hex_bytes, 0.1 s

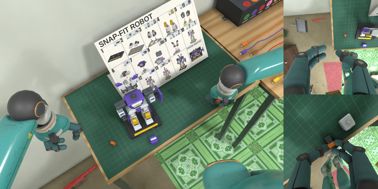R 197 874 419, 0 99 13, 100 1 -5, 10, tips 0 -14 144, 12 17 146, -12 9 144. L -301 667 219, -1 100 0, 90 1 43, 24, tips 0 21 146, 12 -19 146, -12 -20 147. Base. Camera 898, -11 88 47, 99 12 0

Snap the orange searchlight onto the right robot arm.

7E27AE755800800800FFF800800800800800800800800800800800800800800800CFE800800800800800800800800800800800800
